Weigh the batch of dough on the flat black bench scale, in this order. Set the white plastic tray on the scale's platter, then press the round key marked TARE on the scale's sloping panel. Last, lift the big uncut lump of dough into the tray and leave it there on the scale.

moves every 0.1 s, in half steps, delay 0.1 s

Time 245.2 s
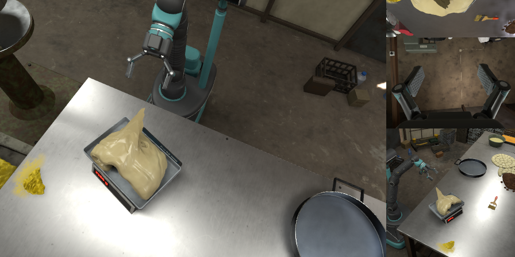C563 R484649355476553419596500472096e504693462

hold
hold
hold
hold
hold
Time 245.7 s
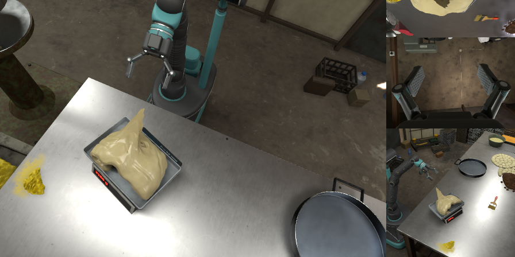C563 R484649355476553419596500472096e504693462

hold
hold
hold
hold
hold
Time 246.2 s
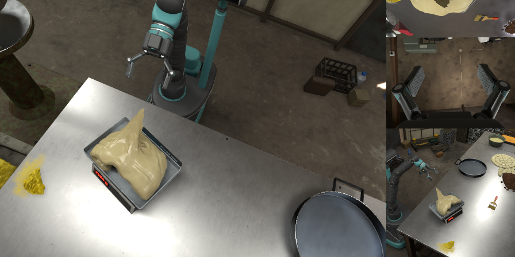C563 R484649355476553419596500472096e504693462

done
